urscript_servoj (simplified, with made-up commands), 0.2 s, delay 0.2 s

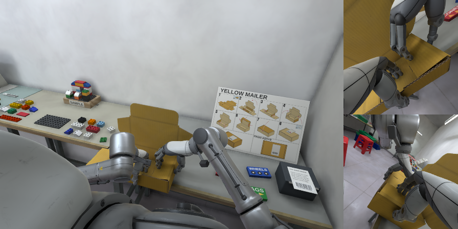R joints 29 37 -27 110 84 -74 -42, 553 -108 865, 1 24 -97, 2 97 25, 50, tips 13 14 134, 25 80 135, 6 81 135, -11 81 131. L joints 31 15 -58 113 6 -102 68, 520 -9 823, -10 0 -100, -100 1 10, 62, tips 12 -12 134, 25 -91 136, 7 -90 136, -11 -89 131. Torso joints 732. Base. Camera 4 -243 1437, 84 20 -50, 26 -96 6
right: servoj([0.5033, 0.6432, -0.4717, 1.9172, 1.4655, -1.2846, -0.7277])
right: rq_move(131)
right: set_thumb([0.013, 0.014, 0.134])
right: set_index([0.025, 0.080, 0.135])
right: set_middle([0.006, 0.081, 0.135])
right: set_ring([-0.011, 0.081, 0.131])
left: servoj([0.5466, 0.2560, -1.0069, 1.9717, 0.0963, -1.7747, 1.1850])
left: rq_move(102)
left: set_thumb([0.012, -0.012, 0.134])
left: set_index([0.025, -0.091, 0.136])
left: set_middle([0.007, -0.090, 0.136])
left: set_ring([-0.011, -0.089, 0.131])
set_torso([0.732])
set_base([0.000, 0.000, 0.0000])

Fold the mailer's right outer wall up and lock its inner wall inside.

right: servoj([0.5444, 0.6388, -0.5655, 1.9036, 1.3477, -1.3229, -0.6723])
right: rq_move(157)
right: set_thumb([0.013, 0.019, 0.133])
right: set_index([0.025, 0.068, 0.135])
right: set_middle([0.006, 0.077, 0.135])
right: set_ring([-0.011, 0.067, 0.131])
left: servoj([0.5434, 0.2497, -0.9993, 1.9406, 0.1427, -1.7785, 1.1720])
left: rq_move(139)
left: set_thumb([0.012, -0.015, 0.134])
left: set_index([0.024, -0.083, 0.136])
left: set_middle([0.008, -0.094, 0.137])
set_torso([0.731])
set_base([0.000, 0.000, 0.0002])
